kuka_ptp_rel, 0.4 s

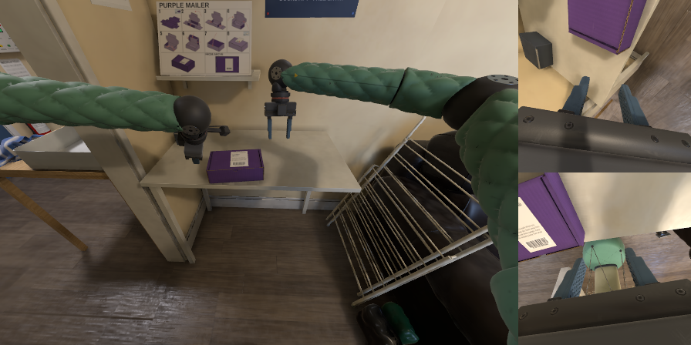R joints 103 28 -95 91 -66 99 58, 771 -42 190, -26 -3 -97, 11 -99 0, 60. L joints 118 53 -110 134 70 -92 -1, 644 244 176, 49 29 -82, -85 -8 -53, 45. Torso joints 523. Base. Camera 150 6 494, 78 4 -62, 5 -100 0

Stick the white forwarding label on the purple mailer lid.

R: PTP_REL {A1 0.05, A2 0.06, A3 0.03, A4 0.14, A5 0.06, A6 0.03, A7 0.09}
L: PTP_REL {A1 0.03, A2 0.02, A3 0.05, A4 0.08, A5 0.06, A6 -0.06, A7 0.04}
